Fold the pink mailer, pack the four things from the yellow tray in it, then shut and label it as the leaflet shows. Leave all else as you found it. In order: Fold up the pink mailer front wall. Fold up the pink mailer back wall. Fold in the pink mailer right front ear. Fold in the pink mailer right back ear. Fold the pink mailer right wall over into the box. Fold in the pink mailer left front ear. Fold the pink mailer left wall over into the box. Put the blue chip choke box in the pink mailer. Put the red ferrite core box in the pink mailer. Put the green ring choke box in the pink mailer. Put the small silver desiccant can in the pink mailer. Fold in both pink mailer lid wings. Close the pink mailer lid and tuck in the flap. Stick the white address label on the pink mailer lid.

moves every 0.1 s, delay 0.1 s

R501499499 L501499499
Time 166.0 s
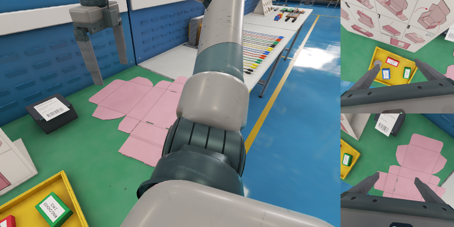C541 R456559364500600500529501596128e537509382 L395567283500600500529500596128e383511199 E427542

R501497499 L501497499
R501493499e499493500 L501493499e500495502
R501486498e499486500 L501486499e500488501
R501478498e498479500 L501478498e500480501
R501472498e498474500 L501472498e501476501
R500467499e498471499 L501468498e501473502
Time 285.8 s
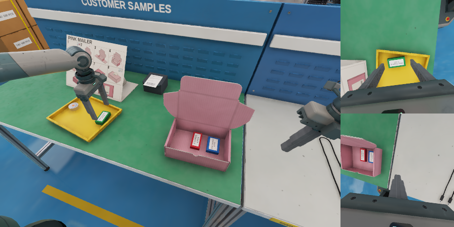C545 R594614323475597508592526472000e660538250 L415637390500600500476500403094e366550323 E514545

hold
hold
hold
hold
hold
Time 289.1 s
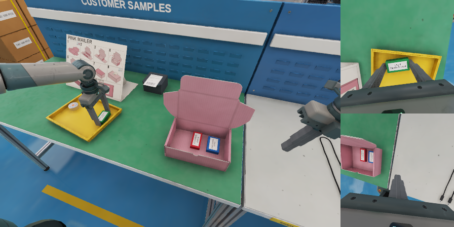C545 R593613323475597508592526472000e660537250 L415648390500600500476500403079e367554325 E514545

L500499499500500500497
hold
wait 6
L500490499
L500480499
L499467497
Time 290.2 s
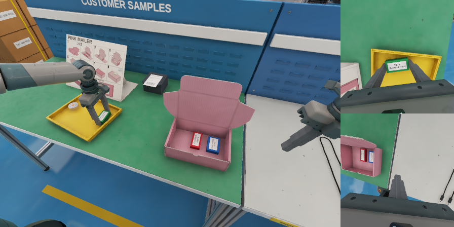C545 R593613323475597508592526472000e660537249 L415647390500600500476500403077e367553325 E514545

L501459492e494485494
L509457485e494482493
L521459479
L537469475
L549478474
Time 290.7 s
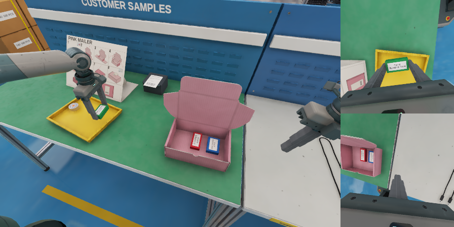C545 R594614323475597508592526472000e661537250 L420632385500600500476501403077e365547322 E514545

L556486474500501500500
L559488475500501500500e525492523
L559489475e527490524
L559488475500501500500
L558488474
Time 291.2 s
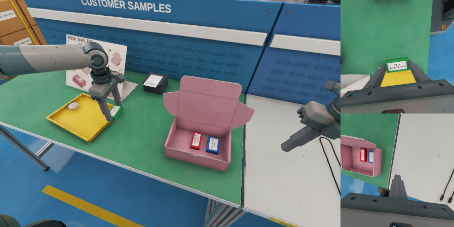C545 R593614323475597508592526472000e660537250 L443626375500600501475501403077e374543330 E514545

L558488475
L558489475499501500500e540491527
L559490475e543491527
L560491476e545490526
L560493477500501499500
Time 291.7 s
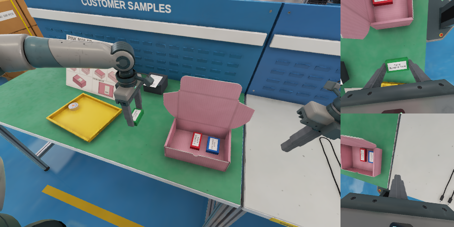C545 R593614323475597508592526472000e660537250 L469622364499600500474500403077e391540342 E514545

L560495478
L561498479
L561500481500501500500
L561502482e560501519
L558509482500502499500e559503515
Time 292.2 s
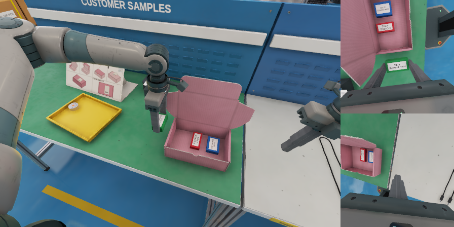C545 R593614323475597508592526472000e660537250 L495621356499600501473500404077e415539351 E514545

L552519484
L536535488
L521547493
L507550496
L501545499
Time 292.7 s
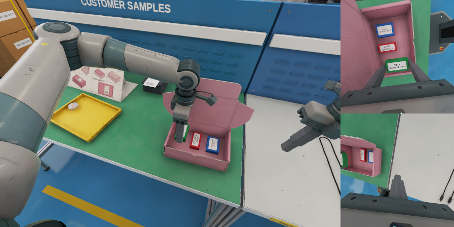C545 R593614323475597508592526472000e660537250 L513633350499600500471500404077e431547355 E514545

L499535499e505520501
Re499501503 L499527499e505516500
L499519500
L499514500
L499508500500500500500
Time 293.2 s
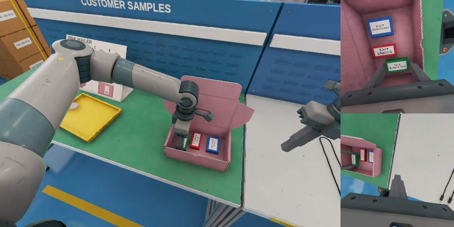C545 R593614323475597508592526472000e660537249 L513648350500600500471500404077e432555355 E514545

L498504499500500500510
hold
hold
hold
hold
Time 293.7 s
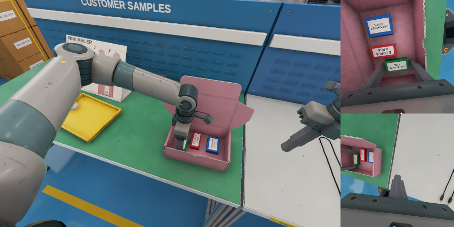C545 R593614323475597508592526472000e660538249 L513649350500600500471500404087e432556355 E514545

hold
hold
L498499499
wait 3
L499488499
L499475499
L499458499
L498448500
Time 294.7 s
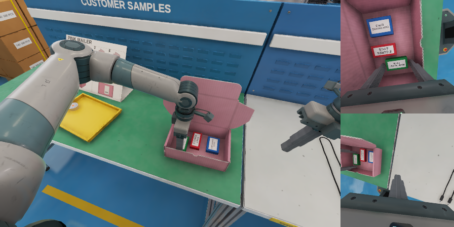C545 R593614323475597508592526472000e660538249 L513643350500600500471500404087e431552355 E514545

L491442501e488464497
L482443504
L465456509
L450472513500499500500
L439486516
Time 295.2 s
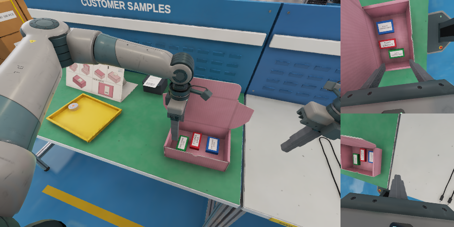C545 R593614323475597508592526472000e660538250 L503622353500600501472501404087e419539353 E514545

L436493517500498500500e442498482
L435497518e442500479
L436499519500499501481e447502478
L436501521500499501500e448506476
L437502523e454506476
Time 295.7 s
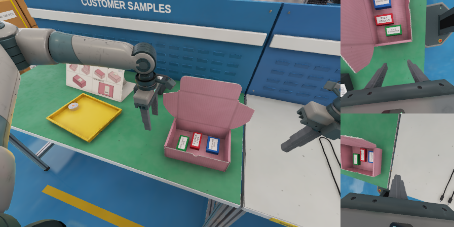C545 R593614323475597508592526472000e660538250 L476621362500600501473501404068e394539343 E514545

L438504524500499500500e457506475
L439505525500499500500
L439505526
L439505526500499501500
L439505527500498501500
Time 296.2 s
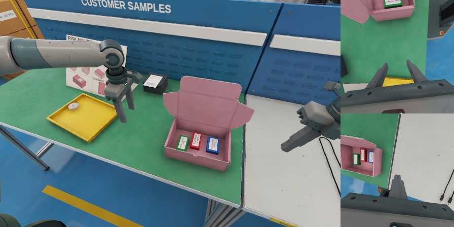C545 R593614323475597508592526472000e660538250 L450623373500600500475500403068e376543332 E514545

L439505527e475506479
L439505526e479503481
L439505526501499500500
L440505526
L440505526
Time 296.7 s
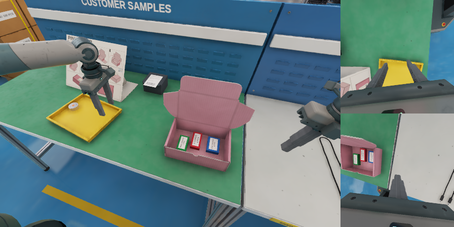C545 R593614323475597508592526472000e660538250 L423625385500600500477500403068e366545323 E514545

L440505526501499501500
L439505526501498501500
L439505526e497502497
L439505526
L440504526501499501500
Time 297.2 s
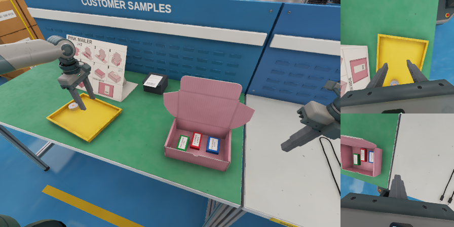C545 R594614323475597508592526472000e660538250 L397628397500600500478500402068e362547320 E514545

L441505527
L443509527500499501500
L447514527
L457521524
L470524520501499501500
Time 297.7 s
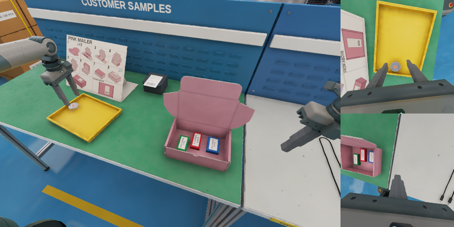C545 R594614323475597508592526472000e661538250 L373633409500600499479499402068e367552325 E514545

L484519512e516509515
hold
L499501501
hold
hold
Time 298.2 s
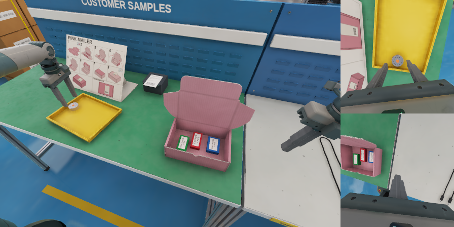C545 R593614323475597508592526472000e660538249 L369638412500600500480500402068e371553328 E514545

hold
hold
L502499499
L503498499
hold
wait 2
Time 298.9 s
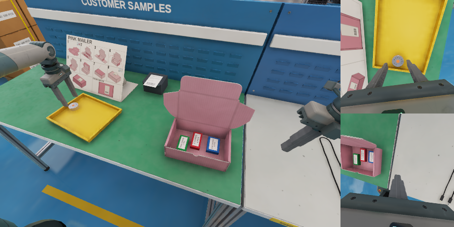C545 R593614323475597508592526472000e660538250 L369638412500600500480500402068e371553328 E514545

L500507499
L499515498
L499521498
L500521498
L500518499
L501514499
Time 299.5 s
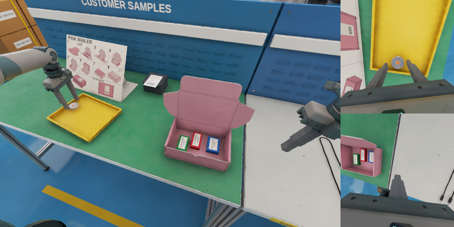C545 R594614323475597508592526472000e661538249 L369645412500600500480500402068e372557329 E514545

L501508499
hold
hold
hold
L500499499500500500497
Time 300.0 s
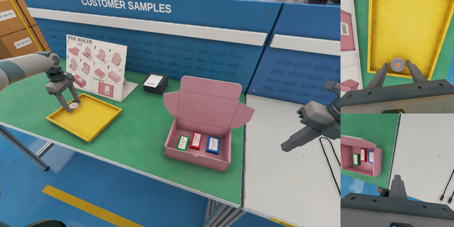C545 R593614323475597508592526472000e660538249 L369649412500600500480500402068e372558329 E514545

L500499499500500500496
L501499499500500500497
hold
L501498499501500500497
hold
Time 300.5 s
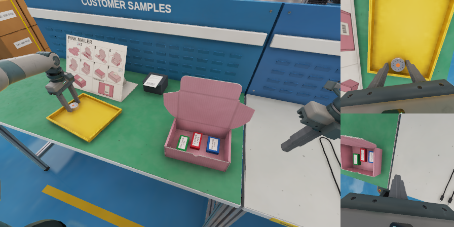C545 R593614323475597508592526472000e660538249 L369649412500600500480500402059e372559329 E514545

L500498499500500500497
hold
L501499499500500500497
hold
L500499498500500500497
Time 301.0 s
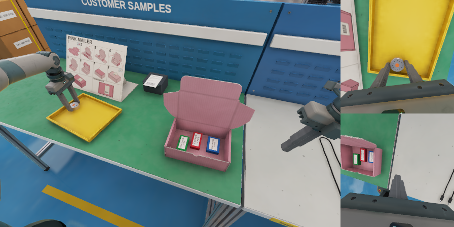C545 R593614323475597508592526472000e660538249 L369649412500600500480500402053e372559329 E514545

hold
L500498498500500500497
hold
hold
hold
hold
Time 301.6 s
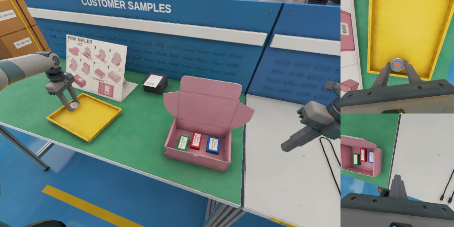C545 R593614323475597508592526472000e661538249 L369649412500600500480500402050e372559329 E514545

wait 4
L501490499
L500480498
L500466496
L501459491e489479491
L510457483500497500500
L523462474500494500500
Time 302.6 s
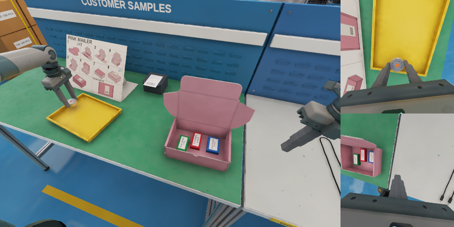C545 R593614323475597508592526472000e661538249 L369638410500600501480500402050e368552325 E514545

L539472469500490500500
L550483468500487500500
L557490468500486499500
L559493468499485499500e496494495
L560493468499485499500e500494500
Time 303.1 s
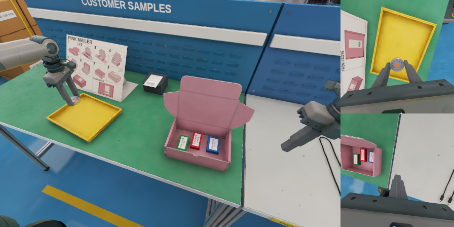C545 R594614323475597508592526472000e661538250 L385629400499600501494501400050e361548318 E514545

L560493468499485499500e502494502
L560493468499485499500e505497506
L560494468499485499500e507496508
L560494468499485499500e510494511
L560494468500485499500
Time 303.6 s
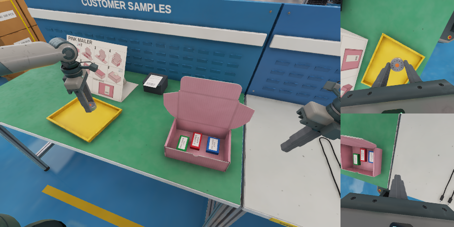C545 R594614323475597508592526472000e660538250 L413626385499600501519501402050e361546318 E514545

L559493468500485499500
L559493468499486499500
L559493469499486500500
L559494469499486500500
L559494468500485500500e530492527
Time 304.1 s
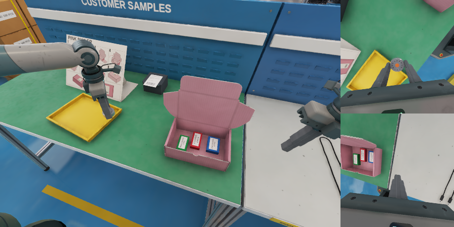C545 R593613323475597508592526472000e660537250 L438623372499600501540501408050e369543326 E514545

L558494468500485499500e533491527
L558493468500485499500e537489528
L558493469499485499500
L559494470499485499500
L560495471499485499500
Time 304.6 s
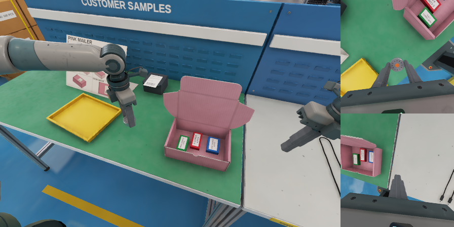C545 R593614323475597508592526472000e660538250 L463621359499600501559501419050e384539338 E514545

L561497473500485499500
L562497476500485499500e559495528
L562499478500486499500e560493525
L562499480500486499500
L562500480500485499500
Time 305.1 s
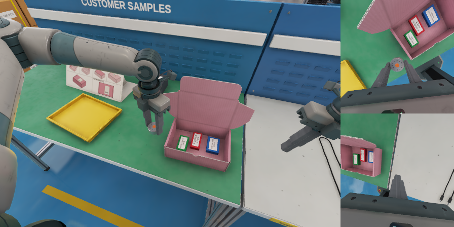C545 R593614323475597508592526472000e660538250 L490621348499600501575501434050e409537349 E514545

L563500481500485499500
L563500480500485499500
L563500481500486499500
L562500480500486499500e566500505
L562501480500485499500e567500501
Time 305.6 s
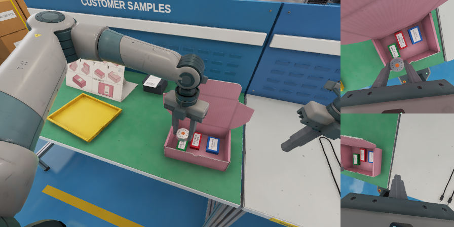C545 R593614323475597508592526472000e660537250 L517621340499600500588501453050e438537355 E514545

L560507481500485499500e565503498
L555515483500485499500
L541532487500490499500
L525546492
L510551496
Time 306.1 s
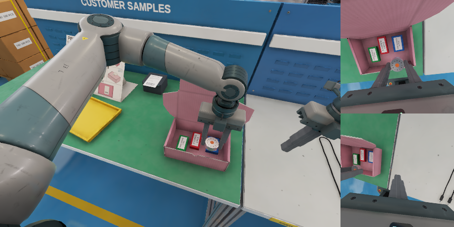C545 R593614323475597508592526472000e659538250 L540628333499600500596501471050e461543354 E514545

L501547499
L499537499
L499529499
L499521500
L499516500e504508499
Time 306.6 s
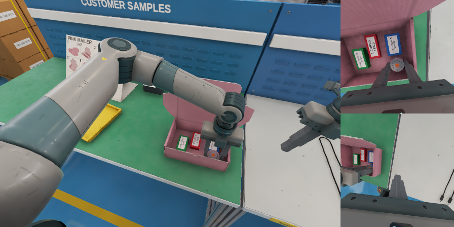C545 R593614323475597508592526472000e660537250 L542646332500600500596500471050e464554353 E514545

Le503505499
L498504499501500500510
L498501499
hold
L499499500500500500500
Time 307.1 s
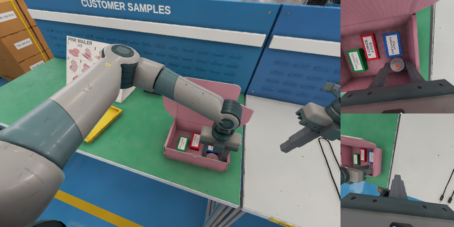C545 R593615323475597508592526472000e660538250 L542651332500600501596500471060e464556353 E514545

hold
hold
L499499499
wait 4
L498500499
L497500499
hold
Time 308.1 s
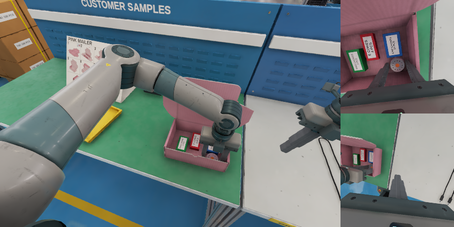C545 R593615323475597508592526472000e660538250 L542651332500600501596500471060e464556353 E514545

hold
hold
L499489499
L499477499
L499462500
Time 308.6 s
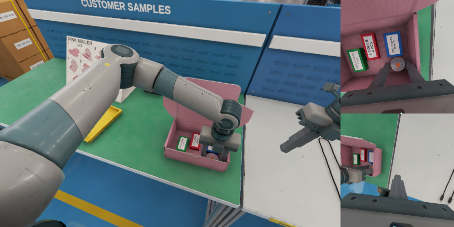C545 R593615323475597508592526472000e660538250 L541648332500600501596500471060e463555353 E514545

L498452499
L495444499e493465500
L489442499500501500500e487462500
L478451499500507500500
L466464499500514500500
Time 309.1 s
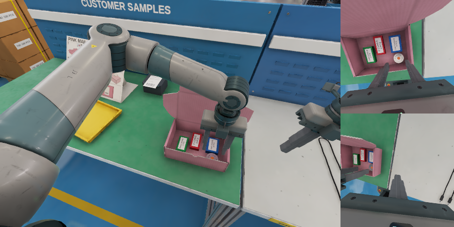C545 R593615323475597508592526472000e659538250 L538626332500600501595500469060e458540354 E514545

L454479498499520500500
L447487499499522501475
L443491499500523501500
L442492499500523501500
L441493498500523501500e443495495
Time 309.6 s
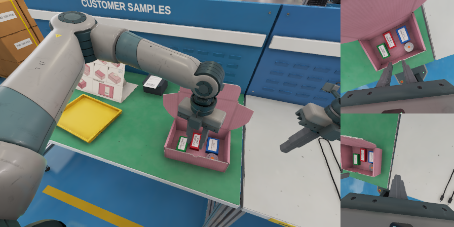C545 R593615323475597508592526472000e660538250 L517620332500600501581500441035e437537354 E514545

L441493498499523501500e442496492
L441493498500523501500e442496489
L443493499500522500500e441499486
L447494499500521500500
L455495499499518501500
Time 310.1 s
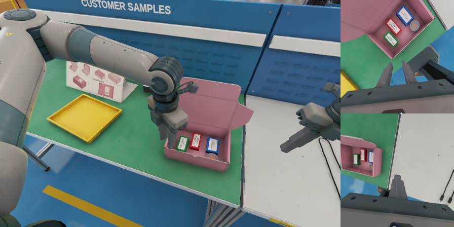C545 R593615323475597508592526472000e660538250 L493617332501600501556500417035e411535350 E514545

L470496499500512501500
L485498499
hold
hold
hold
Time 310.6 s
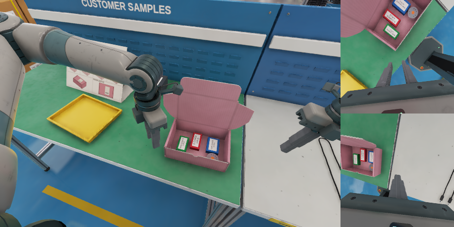C545 R593615323475597508592526472000e660538250 L485616332500600501547501412035e403535347 E514545

B499500500
B491499499
B477498497
L499498496500500500500 B462497495
B450496493
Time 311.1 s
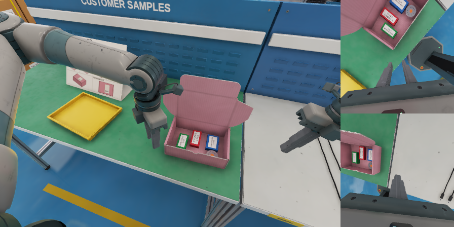C545 R593615322475597507592526472000e660538247 L485617331500600500548500412035e403535345 E514545

B444496492
B444496492
B451496493
B463497495
B478498497
